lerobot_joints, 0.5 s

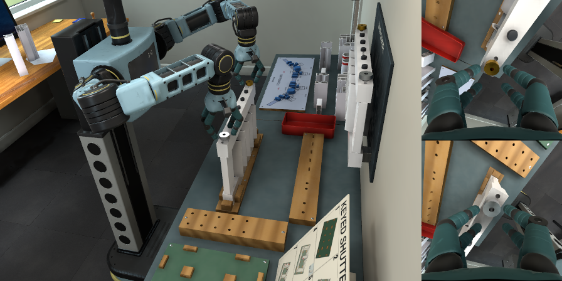R joints 117 51 -104 108 -67 91 25, 434 -186 254, -5 7 -100, -87 -50 1, 39, tips 18 -28 131, 19 27 132, -19 27 131, -19 -27 131. L joints 107 42 -92 106 -75 101 -85, 431 157 254, -5 8 -100, -86 -50 0, 36, tips 18 26 131, 19 -26 131, -19 -26 131, -19 26 131. Torso joints 655. Base. Camera 733 -1052 834, -30 77 -56, 95 30 -10
{"right_j1.pos": 117.2, "right_j2.pos": 51.4, "right_j3.pos": -103.7, "right_j4.pos": 107.7, "right_j5.pos": -67.3, "right_j6.pos": 90.7, "right_j7.pos": 24.8, "right_grip.pos": 34, "right_thumb_x.pos": 18.1, "right_thumb_y.pos": -27.6, "right_thumb_z.pos": 131.1, "right_index_x.pos": 18.6, "right_index_y.pos": 27.2, "right_index_z.pos": 131.6, "right_middle_x.pos": -18.6, "right_middle_y.pos": 26.9, "right_middle_z.pos": 131.1, "right_ring_x.pos": -18.6, "right_ring_y.pos": -26.9, "right_ring_z.pos": 131.3, "left_j1.pos": 107.4, "left_j2.pos": 42.4, "left_j3.pos": -91.9, "left_j4.pos": 106.1, "left_j5.pos": -74.5, "left_j6.pos": 100.8, "left_j7.pos": -85.4, "left_grip.pos": 32, "left_thumb_x.pos": 18.2, "left_thumb_y.pos": 26.1, "left_thumb_z.pos": 130.9, "left_index_x.pos": 18.6, "left_index_y.pos": -26.0, "left_index_z.pos": 131.1, "left_middle_x.pos": -18.6, "left_middle_y.pos": -25.6, "left_middle_z.pos": 130.6, "left_ring_x.pos": -18.6, "left_ring_y.pos": 25.7, "left_ring_z.pos": 130.8, "t1.pos": 654.9, "forward.pos": 0.0, "left.pos": 0.0, "turn_left.pos": 0.0}

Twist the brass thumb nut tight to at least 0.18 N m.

{"right_j1.pos": 117.2, "right_j2.pos": 51.5, "right_j3.pos": -103.8, "right_j4.pos": 107.7, "right_j5.pos": -67.3, "right_j6.pos": 90.6, "right_j7.pos": 24.8, "right_grip.pos": 13, "right_thumb_x.pos": 18.1, "right_thumb_y.pos": -14.3, "right_thumb_z.pos": 128.2, "right_index_x.pos": 18.6, "right_index_y.pos": 8.3, "right_index_z.pos": 126.7, "right_middle_x.pos": -18.6, "right_middle_y.pos": 9.6, "right_middle_z.pos": 127.2, "right_ring_x.pos": -18.6, "right_ring_y.pos": -9.5, "right_ring_z.pos": 127.4, "left_j1.pos": 107.4, "left_j2.pos": 42.4, "left_j3.pos": -91.9, "left_j4.pos": 106.1, "left_j5.pos": -74.5, "left_j6.pos": 100.8, "left_j7.pos": -85.4, "left_grip.pos": 32, "left_thumb_x.pos": 18.2, "left_thumb_y.pos": 26.0, "left_thumb_z.pos": 130.9, "left_index_x.pos": 18.6, "left_index_y.pos": -26.2, "left_index_z.pos": 131.0, "left_middle_x.pos": -18.6, "left_middle_y.pos": -25.2, "left_middle_z.pos": 130.8, "left_ring_x.pos": -18.6, "left_ring_y.pos": 25.4, "left_ring_z.pos": 130.7, "t1.pos": 654.9, "forward.pos": 0.1, "left.pos": 0.0, "turn_left.pos": 0.0}
